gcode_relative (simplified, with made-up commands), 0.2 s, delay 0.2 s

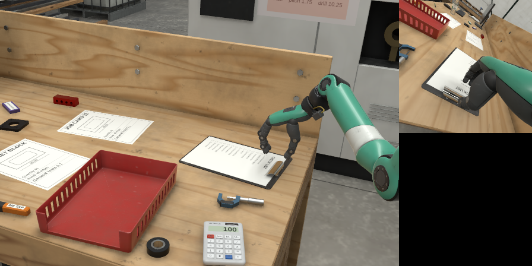R 508 -451 882, 5 0 -100, 99 -11 5, 48, tips 21 23 153, 30 91 154, 6 92 154. Camera 298 840 1555, 31 -84 -44, -93 -36 4

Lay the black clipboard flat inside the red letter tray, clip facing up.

G91 G1 X-0.1 Y0.1 Z-3.3 A0.0 B0.0 C0.0 S46.4
M100 (thumb) 0.1 -2.7 -0.2
M100 (index) 0.0 3.6 -0.3
M100 (middle) 0.0 1.2 0.7
